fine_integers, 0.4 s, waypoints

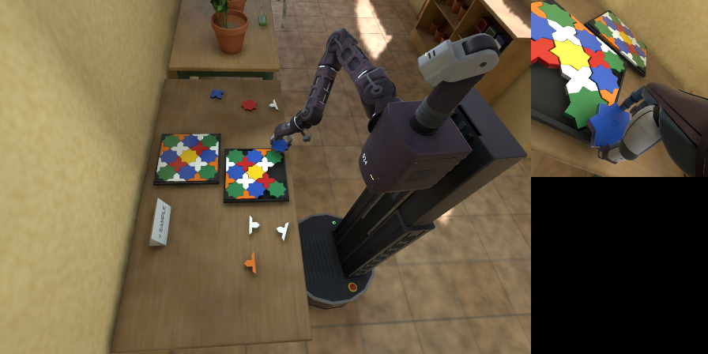R 300 -317 62, 0 0 -100, 97 -25 0, 38, tips 12 4 104, 13 73 105, 6 38 53, -8 36 47, -19 35 43. Base. Camera 522 396 979, -13 -52 -85, -99 14 6
29991,-31739,6226,24763,19261,-4,3835,1221,448,10446,1276,7312,10538,551,3773,5284,-849,3637,4685,-1876,3499,4316,0,0,0

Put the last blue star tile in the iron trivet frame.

30978,-21703,5176,19407,24641,10,2355,1343,2183,10349,1408,5666,10446,553,3775,5276,-853,3645,4650,-1850,3496,4326,11,-16,0
